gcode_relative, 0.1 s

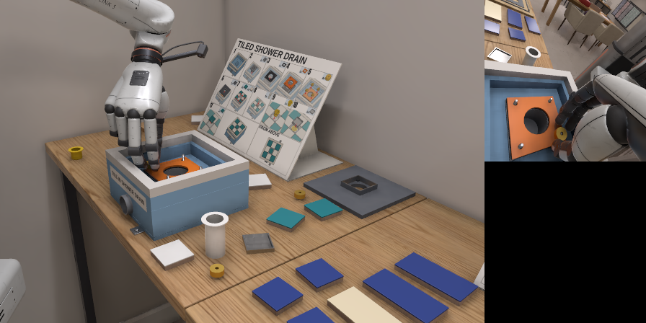R 411 -308 101, 0 0 -100, -99 14 0, 25, tips 21 43 176, 34 90 178, 9 90 178, -14 58 91, -31 57 80. Base. Camera -486 -464 492, 91 -4 -41, -3 -100 1

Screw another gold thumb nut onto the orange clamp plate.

G91 G1 X0.0 Y-0.6 Z7.9 A-0.2 B-1.0 C1.0 S38.9
M100 (thumb) 0.0 -3.0 0.0
M100 (index) 0.0 2.5 0.0
M100 (middle) -0.1 2.6 0.0
M100 (ring) 0.0 0.2 1.6
M100 (little) 0.4 0.1 1.0
